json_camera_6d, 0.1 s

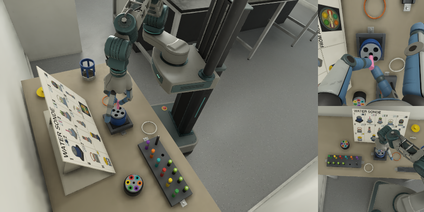R -174 -22 853, -16 63 76, 95 29 -4, 5, tips 0 -11 156, 109 0 150, 0 13 156, -109 0 150. Camera 819, 16 -63 -76
{"arm": {"position": [-0.174, -0.022, 0.853], "rotation": [0.251, -0.715, 0.652, 0.955, 0.294, -0.044], "gripper": 0.005, "thumb": [0.000, -0.011, 0.156], "index": [0.109, 0.000, 0.150], "middle": [0.000, 0.013, 0.156], "ring": [-0.109, 0.000, 0.150]}}

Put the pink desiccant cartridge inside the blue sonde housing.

{"arm": {"position": [-0.174, -0.021, 0.854], "rotation": [0.251, -0.715, 0.652, 0.954, 0.295, -0.044], "gripper": 0.000, "thumb": [0.000, 0.006, 0.145], "index": [0.109, 0.000, 0.150], "middle": [0.000, -0.014, 0.138], "ring": [-0.109, 0.000, 0.151]}}
